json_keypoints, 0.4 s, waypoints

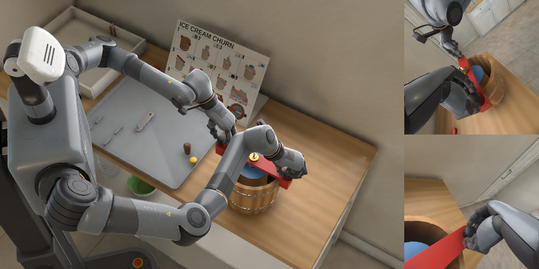R 702 -47 233, -1 1 -100, 95 -31 -1, 25, tips 17 25 123, 25 66 124, 6 66 124, -13 41 57. L 529 133 239, 0 1 -100, -70 72 1, 24, tips 18 -26 123, 25 -65 124, 6 -66 124, -13 -41 57. Base. Camera 260 -834 1572, 13 59 -79, 97 -23 -2
{"right": {"points": [703.1, -48.4, 352.8, 681.0, -40.2, 233.1, 723.5, -53.9, 232.6], "thumb": [16.5, 24.9, 123.5], "index": [25.3, 66.3, 123.9], "middle": [5.6, 65.6, 123.8], "ring": [-13.4, 41.4, 57.5]}, "left": {"points": [529.2, 131.4, 359.5, 514.1, 148.7, 239.7, 544.5, 117.3, 239.3], "thumb": [17.5, -25.7, 123.3], "index": [25.2, -65.3, 123.8], "middle": [5.6, -66.5, 123.9], "ring": [-13.4, -41.5, 57.3]}, "base": [0.0, 0.0, 0.000]}

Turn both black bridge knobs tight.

{"right": {"points": [705.0, -48.3, 351.3, 685.6, -33.7, 231.5, 722.4, -61.3, 231.0], "thumb": [16.6, 23.8, 123.5], "index": [25.3, 67.4, 123.9], "middle": [5.6, 66.8, 123.9], "ring": [-13.2, 41.0, 58.0]}, "left": {"points": [530.3, 136.0, 355.5, 520.8, 157.1, 235.7, 539.7, 116.7, 235.3], "thumb": [17.5, -24.2, 123.2], "index": [25.2, -65.7, 123.7], "middle": [5.6, -67.5, 123.8], "ring": [-13.3, -41.9, 57.0]}, "base": [-0.1, 0.0, 0.001]}
